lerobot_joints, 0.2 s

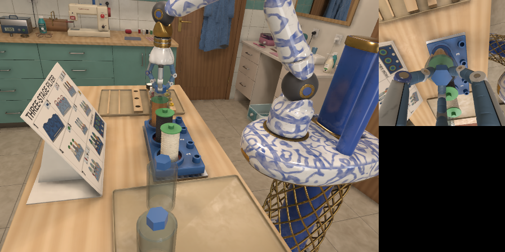R joints 11 26 -23 95 11 62 -173, 477 -222 208, 0 0 -100, -72 69 0, 30, tips 0 -24 145, 20 11 145, -19 11 145. Torso joints 592. Base. Camera 648 661 552, -28 -83 -49, -96 27 9
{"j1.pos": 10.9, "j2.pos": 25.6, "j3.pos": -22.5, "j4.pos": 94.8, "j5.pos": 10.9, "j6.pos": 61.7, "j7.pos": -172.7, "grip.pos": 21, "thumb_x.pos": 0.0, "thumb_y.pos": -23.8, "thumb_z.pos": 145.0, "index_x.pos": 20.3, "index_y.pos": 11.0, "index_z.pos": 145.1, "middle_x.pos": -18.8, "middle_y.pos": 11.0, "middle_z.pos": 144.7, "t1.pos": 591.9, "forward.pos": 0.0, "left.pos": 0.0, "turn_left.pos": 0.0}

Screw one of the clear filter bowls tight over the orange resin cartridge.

{"j1.pos": 11.0, "j2.pos": 25.9, "j3.pos": -22.4, "j4.pos": 95.2, "j5.pos": 11.0, "j6.pos": 61.0, "j7.pos": -172.8, "grip.pos": 11, "thumb_x.pos": 0.0, "thumb_y.pos": -1.0, "thumb_z.pos": 133.3, "index_x.pos": -8.0, "index_y.pos": -6.6, "index_z.pos": 126.0, "middle_x.pos": 8.8, "middle_y.pos": -5.0, "middle_z.pos": 126.8, "t1.pos": 592.0, "forward.pos": 0.0, "left.pos": 0.0, "turn_left.pos": 0.0}
